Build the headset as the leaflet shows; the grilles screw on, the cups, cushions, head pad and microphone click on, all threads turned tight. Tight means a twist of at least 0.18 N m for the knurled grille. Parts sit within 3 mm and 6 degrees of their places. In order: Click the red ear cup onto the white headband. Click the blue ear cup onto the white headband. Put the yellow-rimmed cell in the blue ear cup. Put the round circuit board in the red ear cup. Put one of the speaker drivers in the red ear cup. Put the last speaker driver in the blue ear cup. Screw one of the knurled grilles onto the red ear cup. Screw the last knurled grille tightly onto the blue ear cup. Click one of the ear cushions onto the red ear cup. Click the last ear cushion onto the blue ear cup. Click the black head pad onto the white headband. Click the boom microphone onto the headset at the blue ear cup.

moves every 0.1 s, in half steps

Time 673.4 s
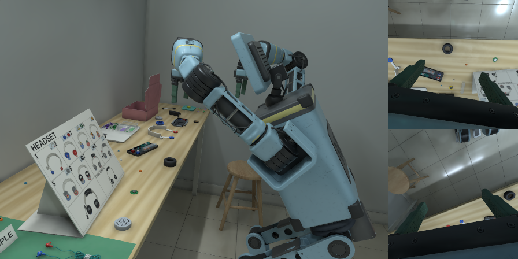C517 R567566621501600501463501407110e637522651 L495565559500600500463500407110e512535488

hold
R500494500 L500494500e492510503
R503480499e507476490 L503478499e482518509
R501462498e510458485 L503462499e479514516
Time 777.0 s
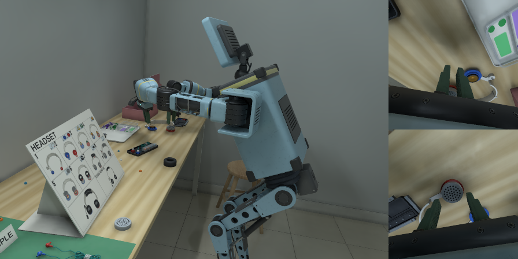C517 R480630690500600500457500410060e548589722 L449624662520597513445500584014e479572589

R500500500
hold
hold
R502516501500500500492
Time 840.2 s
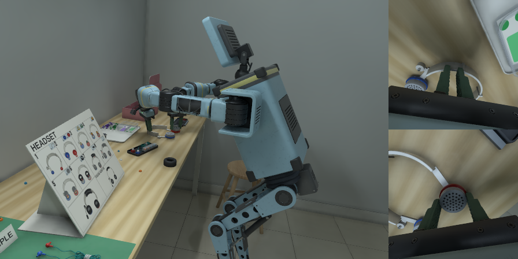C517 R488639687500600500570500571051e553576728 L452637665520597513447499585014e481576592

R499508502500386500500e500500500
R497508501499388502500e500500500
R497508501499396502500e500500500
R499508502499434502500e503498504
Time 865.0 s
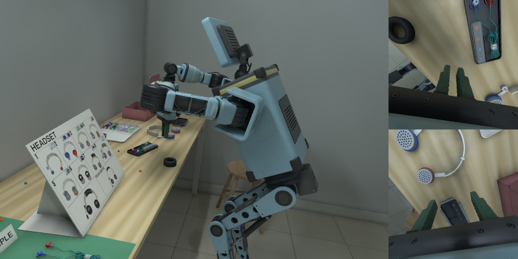C517 R472606704500600500407500537068e545567722 L478623603500600500447500584014e471558527

hold
R498500499
hold
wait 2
B501501503
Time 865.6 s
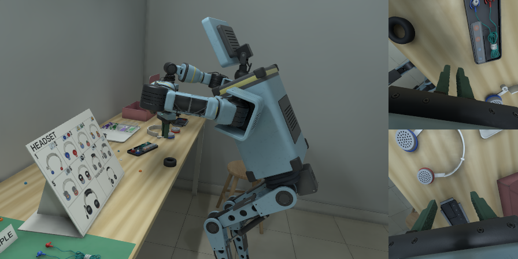C517 R471606704500600500407500537068e545567722 L478623603500600500447500584014e471558527

B504503510
L498502499 B509506522
B513509534
B517513544
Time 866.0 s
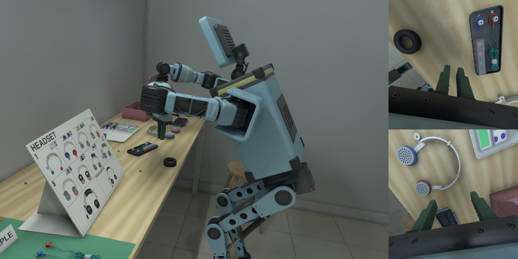C517 R459606694500600500404500530068e534567718 L473623593500600500440500580014e471559519

R498500499 B521516554
B524518562
B526520568
B528522573
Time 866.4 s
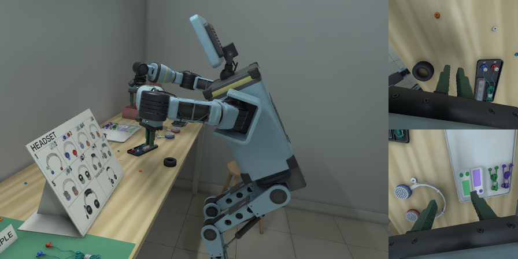C517 R430606663500600500401500511068e501566701 L463623567500600500426500567014e475559495

B529523577
B529523578
B529523578
B529522576
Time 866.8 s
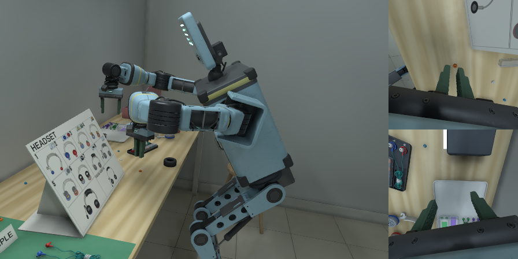C517 R403606617500600500401500487068e463566672 L458623532500600500412500548014e487559465

B528521572
B525520566
B522518559
L502498501 B519515551
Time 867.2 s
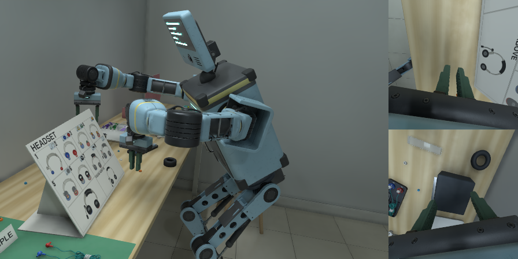C517 R390606576500600500405500468068e437566640 L461623503500600500405500530014e502559442

B516511541
B512508531
B507505519
hold
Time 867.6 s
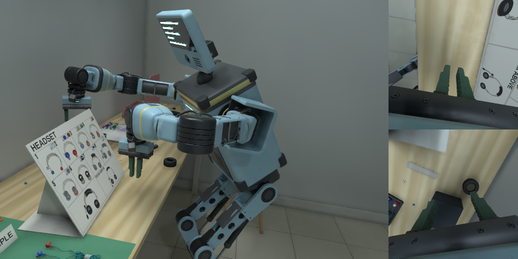C517 R387606559500600500408500461068e427566623 L463623492500600500403500522014e511559433

hold
hold
hold
hold
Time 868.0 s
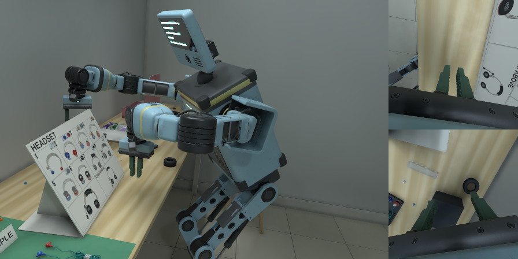C517 R387606560500600500408500461068e427566623 L463623492500600500403500523014e511559433

hold
hold
hold
R487518498500510500512
R476540495500518500500
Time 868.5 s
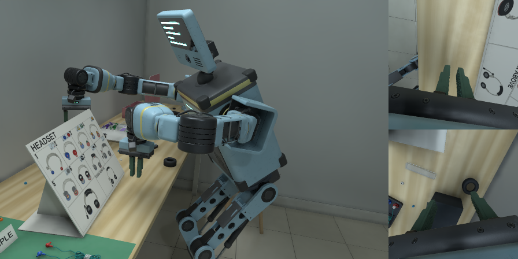C517 R385609559500600500406500466076e427567623 L463623492500600500403500523014e511559433

R463560493500522500500
R457566492500522500500
R462560495500522500500
R471544495499520502500
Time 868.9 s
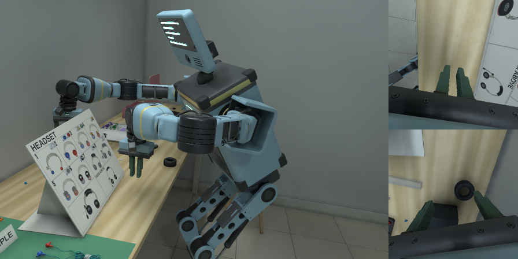C517 R378622558500600500402500481080e427573616 L463623492500600500403500523014e511559433

R486524497499512502500
hold
R500500500
hold
R497504501
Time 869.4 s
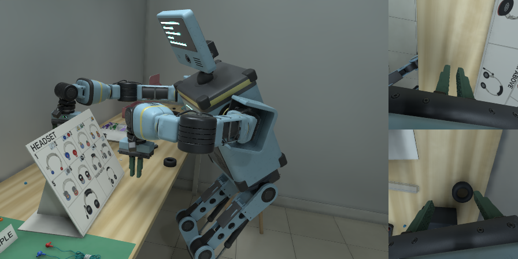C517 R376624558500600500401500485080e428574615 L463623492500600500403500523014e511559433

R485520508
R474540516
R473556518
R477562515
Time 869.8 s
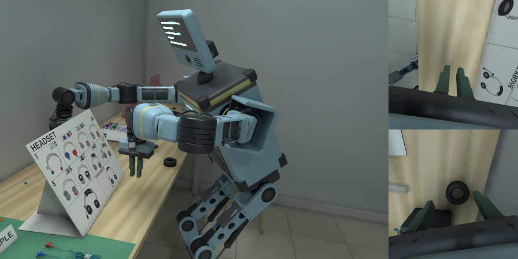C517 R372631560500600500401500484080e428578613 L463623492500600500403500523014e511559433

R484556510500500500500
R491544504
R497530501
R500518500e500500500
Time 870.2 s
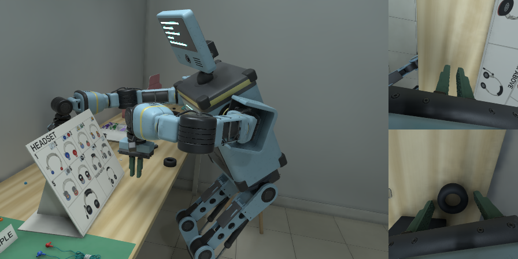C517 R370641562500600500401500484080e429582611 L463623492500600500403500523014e511559433

R500508500
hold
hold
R501500498500500500460 L500500500500500500540
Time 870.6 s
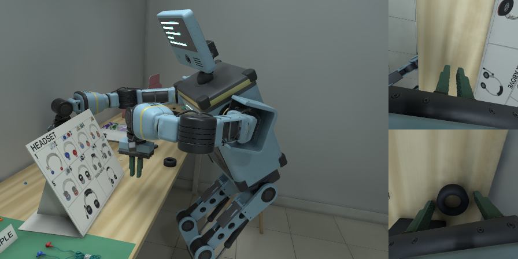C517 R370642562500600500401500484080e429582611 L463623492500600500403500523014e511559433

R500500500500500500460 L500500500500500500540
R500500500500500500460 L500500500500500500540
R500500500500500500460 L500500500500500500540
R500500500500500500490 L500500500500500500534
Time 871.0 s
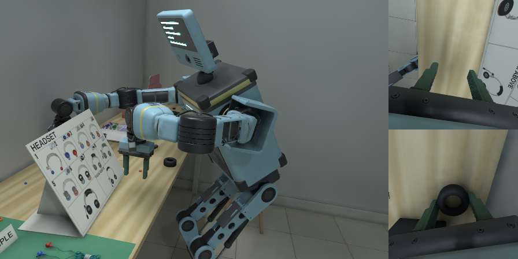C517 R370642562500600500401500484059e429582611 L463623492500600500403500523067e511559433

R500500500500500500490
R500500500500500500490
hold
R500496500 L502500496
R500476500 L513500482500496500500
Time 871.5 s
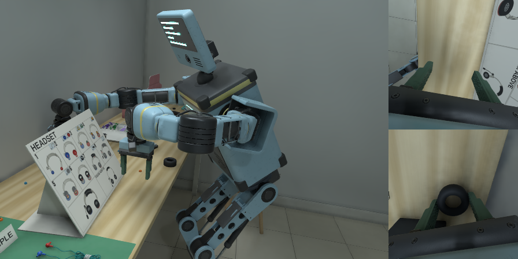C517 R370642562500600500401500484059e429582611 L463623492500600500403500523079e512559433

R500452500500498500500 L529502463500494500500
R504424500500486500500 L546502443500494500500
R508406502500472500500 L558502428500492500500
R518398504500466500500 L562502421500492500500
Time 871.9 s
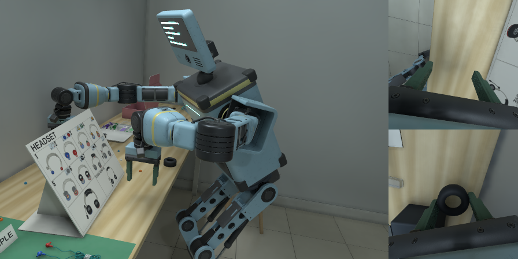C517 R371627562500600500403500474059e428575614 L472623481500600500402500518079e526561426

R530402508500466500500 L560502425500492500500
R549416513501466498500e496462547 L548502439500494500500e584506479
R563434518501466498500e501472561 L536502455500494500500
R563462518500466500500e502486559 L518500478
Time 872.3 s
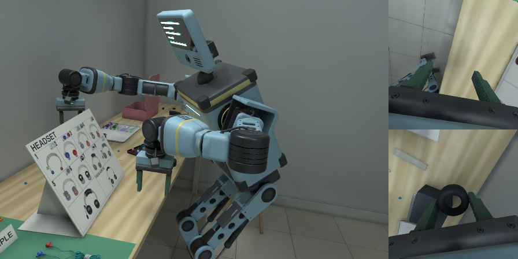C517 R380609564500600500413500450059e427567624 L483624467499600501401499513079e545563421

R551482514500468500500 L506500492498498499500
R530498508501480498500
hold
L497500501
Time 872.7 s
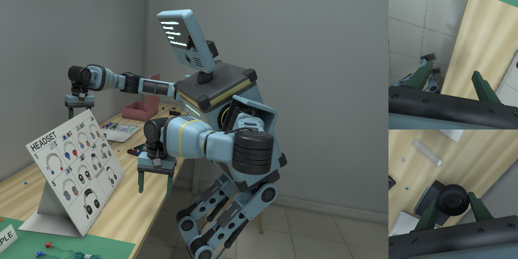C517 R387607566500600500422500438059e428567630 L483624466500600500401500512079e546563421

hold
hold
B497497496
B492492489
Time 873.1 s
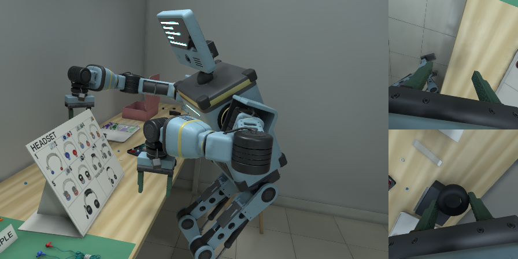C517 R387607567500600500422500438059e428567631 L483624467500600500401500512079e545563422

B486487481
B480482474
B475478467
B470474461
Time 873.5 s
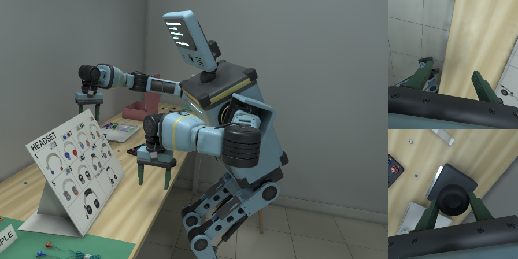C517 R393607589500600500417500444059e438567649 L481624481500600500402500519079e539563432

B467471456
B464468453
B462466450
B460466448
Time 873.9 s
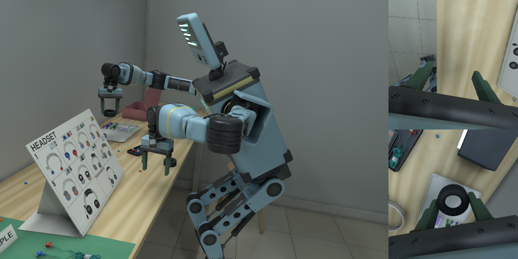C517 R407607628500600500410500456059e461567682 L479624510500600500406500533079e530563452

B460466448
B461467449
L501500498 B463468451
B466470454
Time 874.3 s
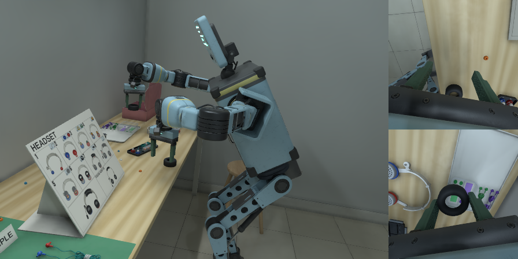C517 R430607669500600500404500471059e491567714 L483624541500600500412500547079e524563476

B469472459
B473476464
B478480471
B483485478
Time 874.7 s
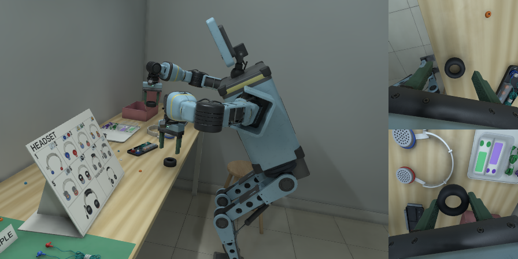C517 R450607696500600500402500482059e515567733 L488623563500600500418500557079e522563493

B489490485
B495495492
hold
hold
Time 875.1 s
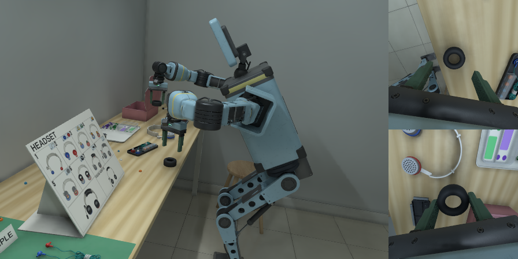C517 R455607703500600500401500484059e522567738 L490624568500600500419500559079e521563498

hold
hold
hold
hold
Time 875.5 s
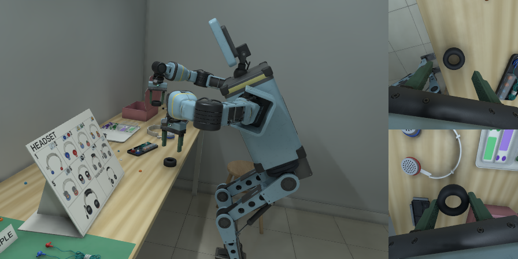C517 R455607702500600500401500484059e521567738 L489624568500600500419500559079e521563498

R500500500
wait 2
R517510497 L500500509500502500500
R538522492 L499500515500504500500
R556534490500502500500 L498500513
